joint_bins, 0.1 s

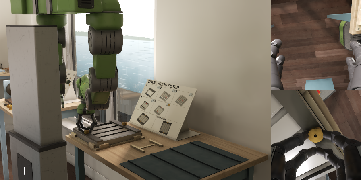R joints -66 20 19 61 137 124 61, 283 257 56, 0 0 -100, -78 63 0, 20, tips 18 -18 146, 18 18 146, -18 5 142, -18 -5 142. L joints 62 -15 64 65 119 149 133, 269 553 148, 0 0 -100, -23 -97 0, 126, tips 18 74 147, 18 -74 147, -18 -74 147, -18 74 147. Torso joints 795. Base. Camera -679 -1223 626, 65 74 -20, 75 -66 0

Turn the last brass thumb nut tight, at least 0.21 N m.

129 127 125 133 127 130 171 11 128 128 128 128 128 128 128 128 128 128 128 128 128 128 128 128 128 128 128 255 128 128 128 128 128 128 128 128 128 128 128 128 128 128 128 128
